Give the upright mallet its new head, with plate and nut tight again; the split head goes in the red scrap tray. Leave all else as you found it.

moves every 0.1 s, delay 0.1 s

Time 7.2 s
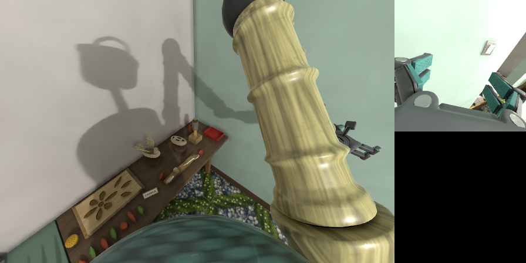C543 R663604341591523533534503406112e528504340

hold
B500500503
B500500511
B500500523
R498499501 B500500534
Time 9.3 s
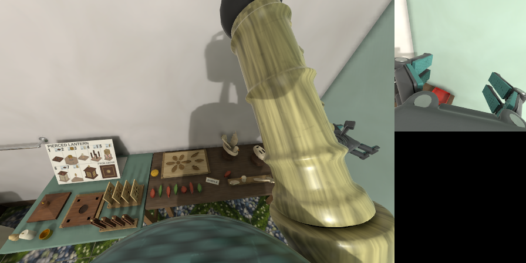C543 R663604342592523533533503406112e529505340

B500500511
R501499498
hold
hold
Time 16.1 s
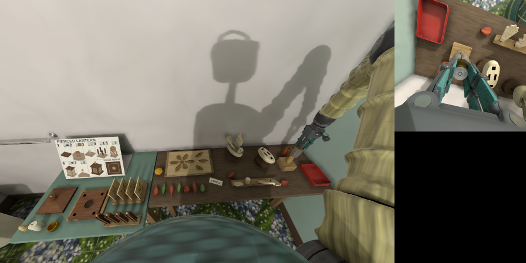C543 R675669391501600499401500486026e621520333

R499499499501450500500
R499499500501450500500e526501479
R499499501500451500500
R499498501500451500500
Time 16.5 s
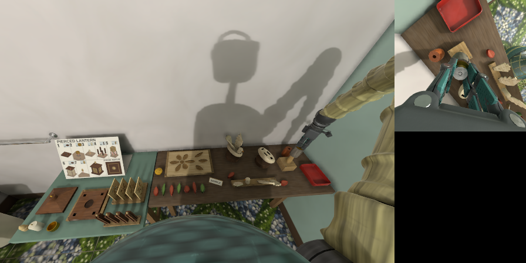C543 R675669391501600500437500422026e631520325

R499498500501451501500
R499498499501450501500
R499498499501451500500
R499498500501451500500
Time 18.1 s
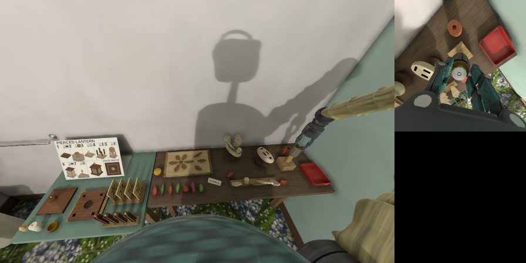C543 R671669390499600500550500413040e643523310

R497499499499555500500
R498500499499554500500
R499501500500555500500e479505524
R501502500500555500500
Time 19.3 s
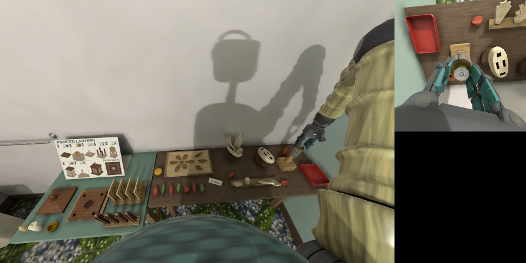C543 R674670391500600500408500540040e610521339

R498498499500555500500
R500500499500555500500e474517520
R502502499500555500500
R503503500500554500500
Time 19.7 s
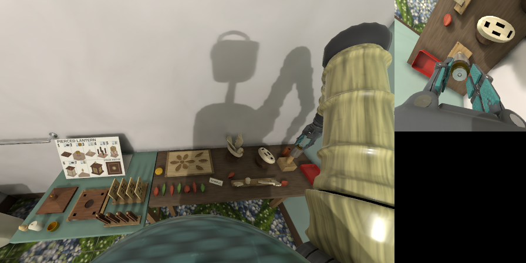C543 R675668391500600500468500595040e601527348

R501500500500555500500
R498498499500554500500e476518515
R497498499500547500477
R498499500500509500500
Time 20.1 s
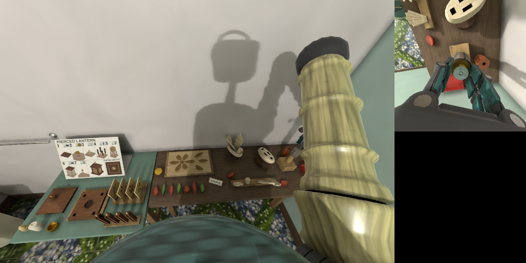C543 R675669390500600500548500587040e589534355

R500500500500468500500e512490493
R501500499500448500500
R501500499500444500500
R499500500500444500500e526484483
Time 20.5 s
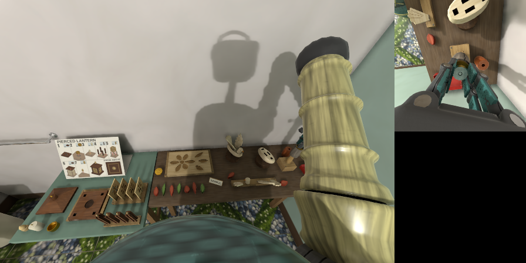C543 R675669391500600500524500597026e592532354

R498500500500445500500
R499500500500445500500
R500499500501445501500e529487480
R500499499501445501500
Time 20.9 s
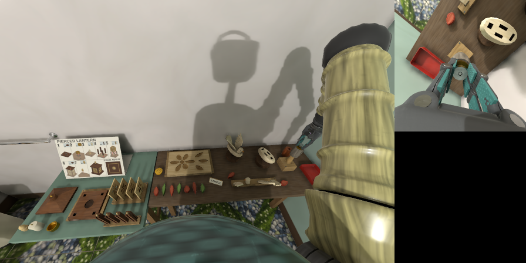C543 R675669391501600499444501583026e604525346

R499499500501445500500
R498499500501446500500
R499499500500445500500
R499499500500445501500
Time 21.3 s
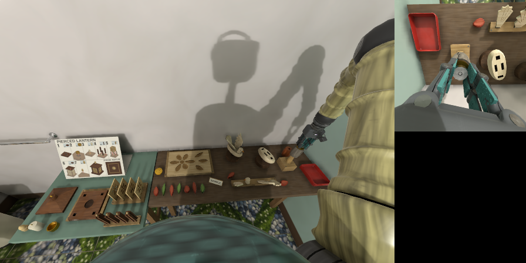C543 R675669391501600500401501514026e616521337

R499498500500445501500
R499498500501445500500e528499478
R499498500501445500500
R499498500500446500500
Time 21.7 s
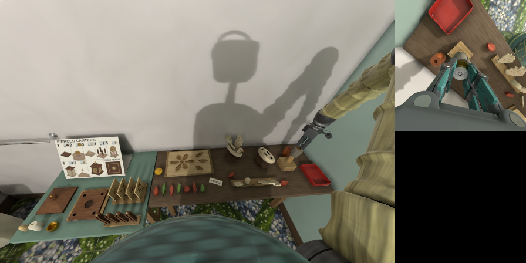C543 R675669391501600500423500436026e628519327

R499498500500446500500
R499498500501445500500
R499497499501445500500
R499497500501445500500
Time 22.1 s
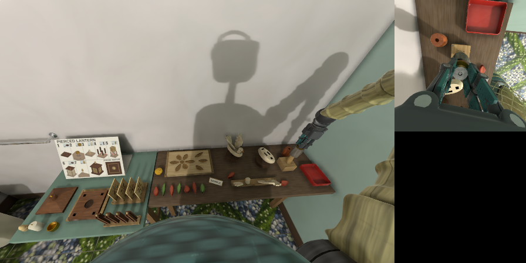C543 R675669390501600499496500400026e640522317

R498497500501445500500e527512477
R498497500501446500500
R498497500501449500500
R498497500501468500500
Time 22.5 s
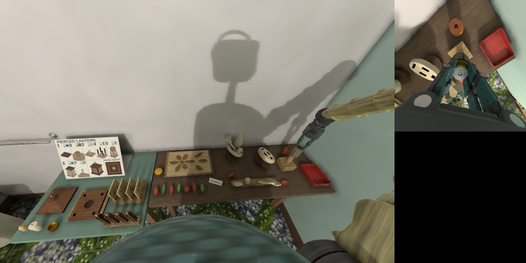C543 R675669390500600500571500430026e651527308

hold
hold
hold
R496497499500523500514
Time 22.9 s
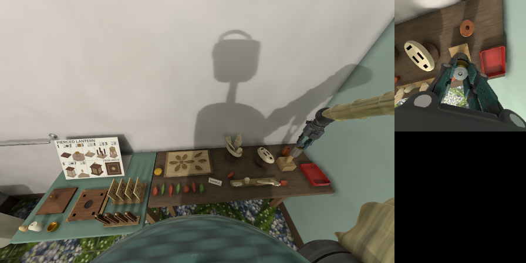C543 R673670390500600500588500452026e652529304

R496497499500546500500
R496497499500555500500
R496499499500555500500
R496499499499555500500
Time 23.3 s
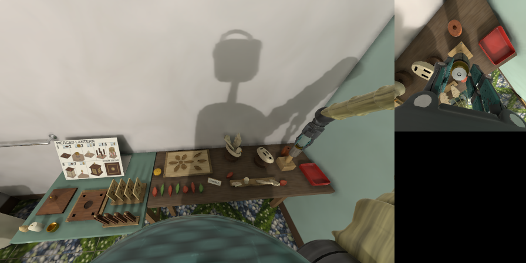C543 R671669390499600500550501413040e642523310

R497499499499555500500
R498500500500555500500e479504524
R499502500500554500500
R500502500500554500500
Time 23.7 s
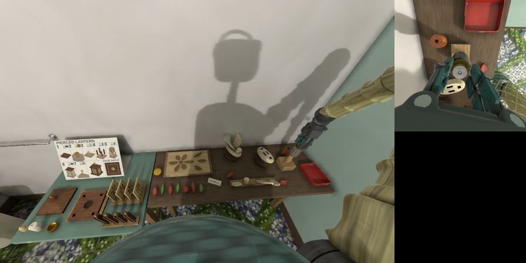C543 R671668390500600500469500405040e630518320

R501502499499555501500
R503502499499555501500
R505503500500555500500
R505505500500554500500
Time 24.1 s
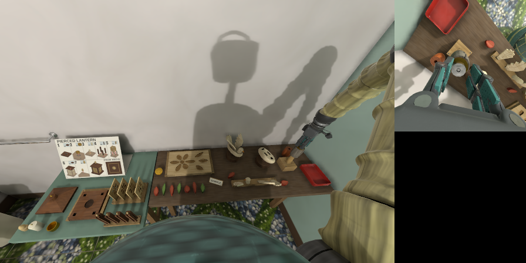C543 R675667391500600500409500459040e626519330

R502502500500554501500
R498498500500555500500e470507523
R496497499500555500500
R496498499500554500500
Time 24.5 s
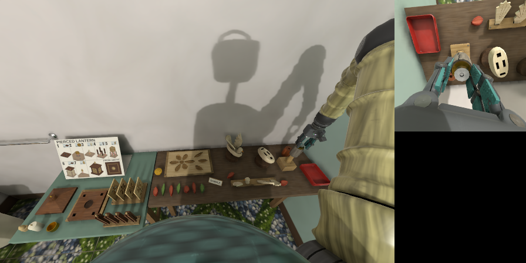C543 R674669391500600500408500540040e611521339

R498499499499554500500
R499500499499554500500e471518522
R501501499500555500500
R503502499500555500500
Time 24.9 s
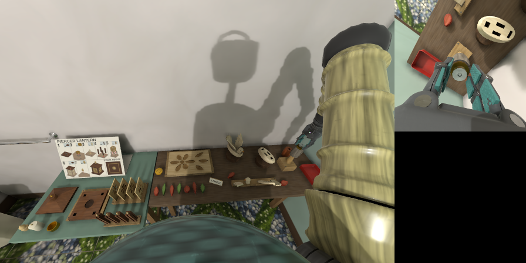C543 R675668391500600500468500595040e601527348

R501501499500555500500
R498499500500555500500e475520516
R498498499500547500477
R498498500500508500500
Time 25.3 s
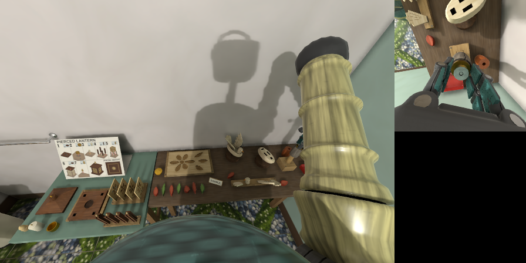C543 R675669391500600500548500587040e589534355

R500499500500467500500e513489492
R501500499500449500500
R500499499500445500500
R498499500500444500500e524483484
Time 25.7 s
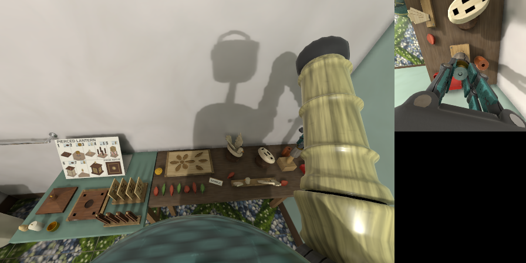C543 R675669391500600500524500597026e592532354

R499499500500444500500
R499499500500445500500
R499499500501445500500
R499499499501445501500e529488479
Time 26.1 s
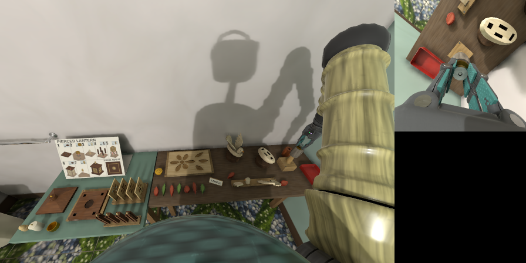C543 R675669391501600499444501583026e603525346

R499499500500446501500
R499498500500446500500
R499498500501445500500
R499498500501445501500
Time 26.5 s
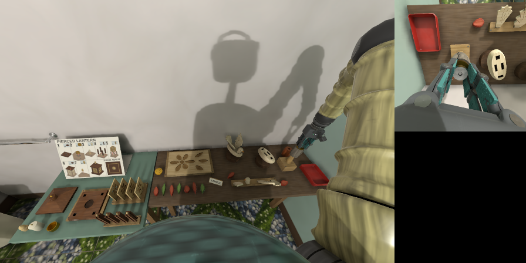C543 R675669390501600499401501515026e615521337

R499498500500445500500
R499498500500445500500
R499498500501445500500e529500477
R499497500501445500500
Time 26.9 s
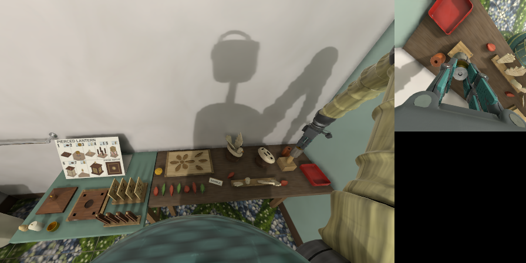C543 R675669391501600499423500436026e628520327

R499497500501445500500
R499497500501445500500
R498497500501446500500
R498497500501445500500
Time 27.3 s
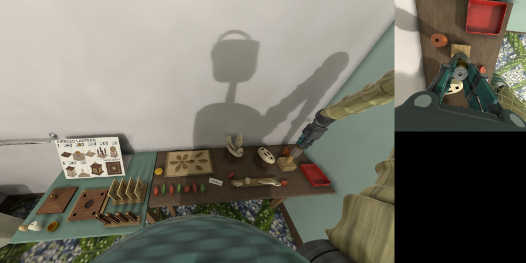C543 R675669390500600500496500400026e640522318

R498497500501445500500
R498497499501446500500e525513476
R498496499501449500500
R498496500501468500500
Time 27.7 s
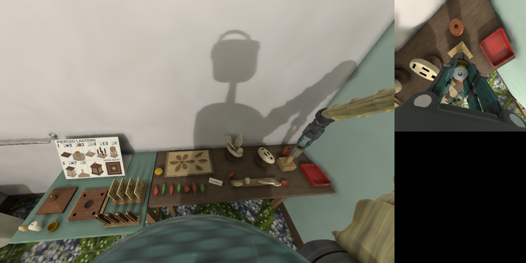C543 R675669390500600500571500430026e651527308

hold
hold
hold
hold
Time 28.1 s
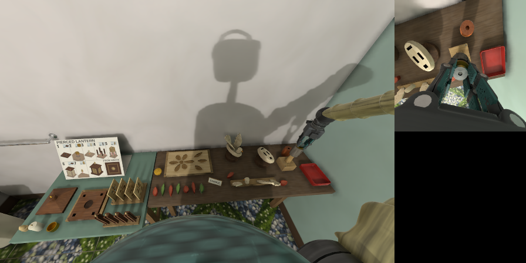C543 R673669390499600500588501452026e651528304

R496497499
R496497499
hold
hold
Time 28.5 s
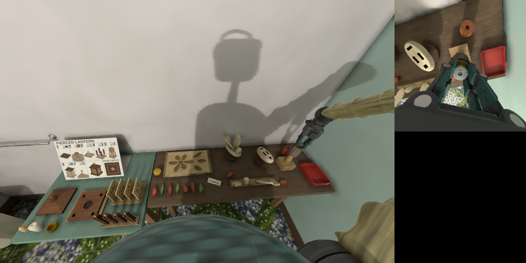C543 R670669390499600500588501452026e648527304

R496497499500523500514
R496497499500546500500
R496498499500554500500
R496500499499554500500
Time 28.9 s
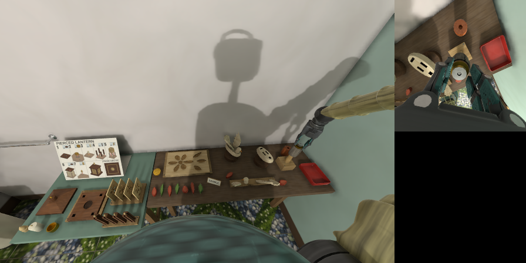C543 R669669390500600501567501425040e641522308

R497500500499554500500
R498501500500555500500
R500501500500555501500
R501502500500555501500
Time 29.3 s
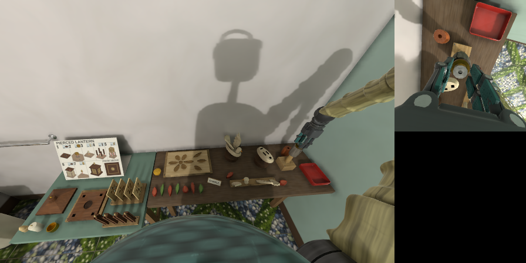C543 R669668390500600500490500400040e632518317

R502503500500555501500e481509524
R504504500500555500500
R505504500499555500500
R506504499499554501500
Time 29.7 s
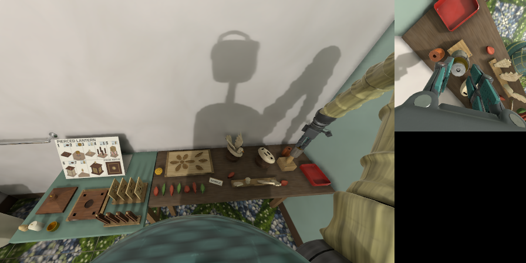C543 R675667391501600501419501441040e628518328

R504503499500554501500
R500500499500554500500
R496497499500555500500
R495497499500555500500
